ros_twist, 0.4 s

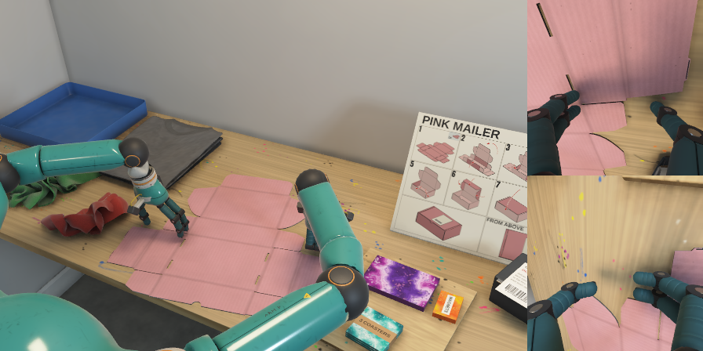R 733 -210 29, 43 8 -90, -88 -16 -44, 44, tips 0 -31 129, 12 30 130, -12 30 131. L 592 165 22, 14 -10 -99, 1 100 -10, 99, tips 0 59 146, 12 -57 147, -12 -57 147. Base. Camera -271 -629 954, 71 41 -57, 47 -88 -4

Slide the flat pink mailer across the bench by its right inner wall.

right_twist: {linear: {x: 0.018, y: 0.002, z: -0.044}, angular: {x: 0.01, y: 0.00, z: 0.02}}
right_gripper: {position: 0.044}
right_thumb: {thumb_x: 0.000, thumb_y: 0.000, thumb_z: 0.000}
right_index: {index_x: 0.000, index_y: 0.000, index_z: 0.000}
right_middle: {middle_x: 0.000, middle_y: 0.000, middle_z: 0.000}
left_twist: {linear: {x: 0.000, y: 0.000, z: 0.000}, angular: {x: 0.00, y: 0.00, z: 0.00}}
left_gripper: {position: 0.099}
left_thumb: {thumb_x: 0.000, thumb_y: 0.000, thumb_z: 0.000}
left_index: {index_x: 0.000, index_y: 0.000, index_z: 0.000}
left_middle: {middle_x: 0.000, middle_y: 0.000, middle_z: 0.000}
cmd_vel: {linear: {x: 0.000, y: 0.000}, angular: {z: 0.000}}
